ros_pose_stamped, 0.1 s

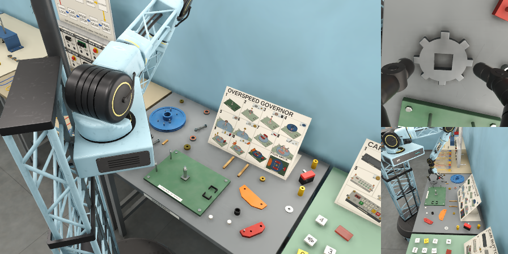R 110 362 53, 0 0 -100, 60 80 0, 80, tips 0 -53 176, 30 125 157, 0 50 178, -30 125 157. Base. Camera 132 -741 1151, 17 73 -66, 97 -22 0
pose: {position: {x: 0.1097, y: 0.3620, z: 0.0527}, orientation: {x: 0.315, y: 0.949, z: 0.000, w: 0.001}}
gripper: {position: 0.0804}
thumb: {thumb_x: 0.0000, thumb_y: -0.0533, thumb_z: 0.1758}
index: {index_x: 0.0303, index_y: 0.1246, index_z: 0.1570}
middle: {middle_x: 0.0000, middle_y: 0.0504, middle_z: 0.1779}
ring: {ring_x: -0.0303, ring_y: 0.1245, ring_z: 0.1571}
base: {forward: 0.0000, left: 0.0000, turn_left: 0.000}

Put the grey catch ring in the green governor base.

pose: {position: {x: 0.1122, y: 0.3597, z: 0.0455}, orientation: {x: 0.314, y: 0.949, z: 0.000, w: 0.000}}
gripper: {position: 0.0803}
thumb: {thumb_x: 0.0000, thumb_y: -0.0526, thumb_z: 0.1762}
index: {index_x: 0.0303, index_y: 0.1250, index_z: 0.1573}
middle: {middle_x: 0.0000, middle_y: 0.0499, middle_z: 0.1780}
ring: {ring_x: -0.0303, ring_y: 0.1250, ring_z: 0.1573}
